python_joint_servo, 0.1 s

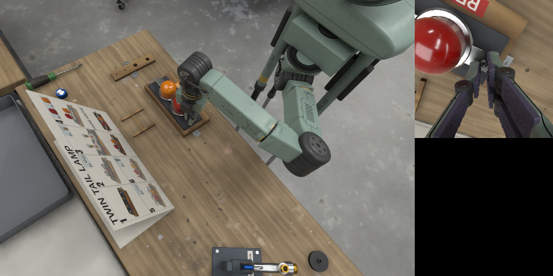R joints -41 105 70 118 66 100 78, 590 -142 934, -1 0 -100, -35 94 0, 8. Torso joints 578. Camera 917 151 1714, -37 -23 -90, -71 69 11
arm.servo_j([-0.716, 1.837, 1.214, 2.054, 1.157, 1.749, 1.358])
arm.gripper.move(0.008)
torso.move(0.578)

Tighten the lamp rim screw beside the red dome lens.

arm.servo_j([-0.700, 1.828, 1.212, 2.047, 1.166, 1.761, 1.881])
arm.gripper.move(0.000)
